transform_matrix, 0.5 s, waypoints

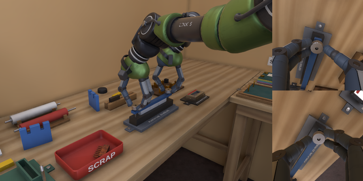R 524 -95 83, 0 0 -100, -80 -60 0, 22, tips 0 -20 144, 12 20 146, -12 19 146. L 524 88 83, 0 0 -100, 98 18 -1, 22, tips 0 20 145, 12 -19 146, -12 -20 147. Base. Camera 121 535 368, 62 -69 -37, -75 -67 0
right matrix: 0.598 -0.801 -0.001 0.524 -0.801 -0.598 -0.001 -0.095 0.001 0.002 -1.000 0.083; gripper: 0.022; thumb: 0.000 -0.020 0.144; index: 0.012 0.020 0.146; middle: -0.012 0.019 0.146
left matrix: -0.183 0.983 -0.005 0.524 0.983 0.183 -0.003 0.088 -0.002 -0.005 -1.000 0.083; gripper: 0.022; thumb: 0.000 0.020 0.145; index: 0.012 -0.019 0.146; middle: -0.012 -0.020 0.147
base: 0.000 0.000 0.000

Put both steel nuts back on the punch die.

right matrix: 0.982 0.190 0.002 0.524 0.190 -0.982 -0.002 -0.094 0.001 0.002 -1.000 0.084; gripper: 0.027; thumb: 0.000 -0.023 0.144; index: 0.012 0.021 0.146; middle: -0.012 0.022 0.146
left matrix: -0.986 0.166 -0.004 0.523 0.166 0.986 -0.004 0.090 0.003 -0.005 -1.000 0.085; gripper: 0.030; thumb: 0.000 0.024 0.145; index: 0.012 -0.022 0.147; middle: -0.012 -0.022 0.147
